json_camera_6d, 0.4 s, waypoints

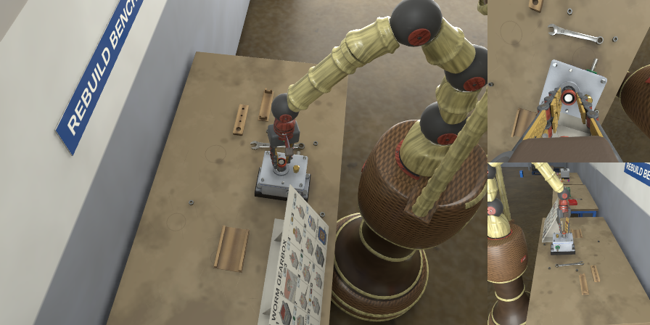R 128 -10 1508, 3 53 85, 98 -18 8, 33. Base. Camera 1465, -4 -53 -85
{"arm": {"position": [0.128, -0.010, 1.508], "rotation": [-0.193, -0.830, 0.524, 0.981, -0.180, 0.075], "gripper": 0.033}, "base": [0.000, 0.000, 0.000]}

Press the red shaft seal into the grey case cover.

{"arm": {"position": [0.129, -0.010, 1.508], "rotation": [-0.192, -0.829, 0.525, 0.981, -0.180, 0.074], "gripper": 0.048}, "base": [0.000, 0.000, 0.000]}
